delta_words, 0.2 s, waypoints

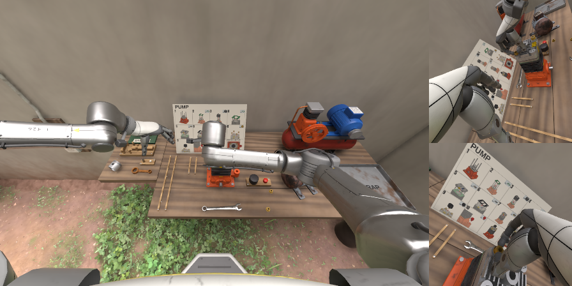R -1 563 454, 4 100 -2, 10 2 100, 4, tips 17 37 122, 20 65 124, 7 48 68, -11 47 60. L -233 502 414, 0 100 0, -79 0 -62, 104, tips 9 10 133, 25 -111 135, 7 -113 136, -11 -113 132. Base. Head 0 49. Camera 782, 0 75 66, 100 0 0

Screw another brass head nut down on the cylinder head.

R left 1 up 4 away 1 tipnear 1 ccw 8 close 1t500500500i500501500m500500500r500499500 L right 0 close 1t500499500i500499500m500500500r500500500
